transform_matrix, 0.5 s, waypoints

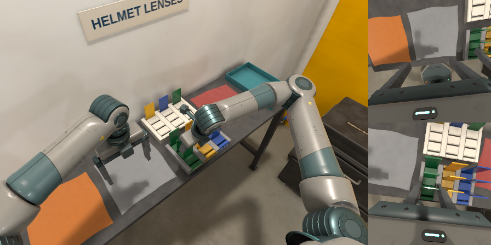R 567 -202 98, 34 0 -94, 0 -100 0, 51. L 577 41 188, 0 0 -100, 0 -100 0, 128. Base. Camera 195 137 829, 50 -42 -76, -64 -77 1
right matrix: 0.941 -0.003 0.340 0.567 -0.001 -1.000 -0.004 -0.202 0.340 0.004 -0.941 0.098; gripper: 0.051
left matrix: 1.000 0.000 -0.001 0.577 0.000 -1.000 0.002 0.041 -0.001 -0.002 -1.000 0.188; gripper: 0.128
base: 0.000 0.000 0.000

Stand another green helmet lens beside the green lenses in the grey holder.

right matrix: 0.940 -0.002 0.340 0.568 -0.001 -1.000 -0.004 -0.202 0.340 0.003 -0.940 0.084; gripper: 0.047
